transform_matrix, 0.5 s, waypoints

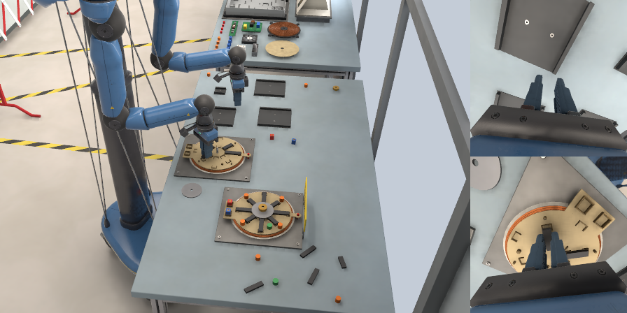R 339 -83 912, 0 0 -100, -88 47 0, 14. L 310 282 916, 0 0 -100, -52 86 0, 25. Base. Camera 1037 -1415 2174, -30 70 -65, 92 40 0
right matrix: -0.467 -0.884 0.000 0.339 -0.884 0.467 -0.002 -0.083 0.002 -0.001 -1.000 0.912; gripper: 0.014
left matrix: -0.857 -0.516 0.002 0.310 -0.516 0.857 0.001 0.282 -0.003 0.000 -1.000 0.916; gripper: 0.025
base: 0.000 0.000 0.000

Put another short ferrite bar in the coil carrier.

right matrix: -0.460 -0.888 -0.001 0.338 -0.888 0.460 -0.002 -0.084 0.002 0.000 -1.000 0.902; gripper: 0.000
